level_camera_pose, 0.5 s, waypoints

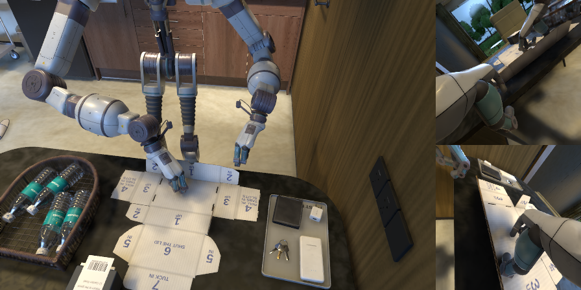R -163 905 710, 1 100 -1, 64 -2 -77, 30, tips 23 23 136, 24 93 137, 8 55 93. L 93 888 819, -9 98 -19, 37 21 90, 27, tips 24 -26 133, 25 -91 135, 9 -54 93. Base. Camera 910, 0 70 72, 100 0 0
R459726428501600499564498423030t500500500i500500500m500500500 L523722455491598481537521590027t500500500i500500500m500500500 B500500500

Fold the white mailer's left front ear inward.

R459729428500600500564500423036t502497502i499507503 L522722445491598481537521590027i500500499
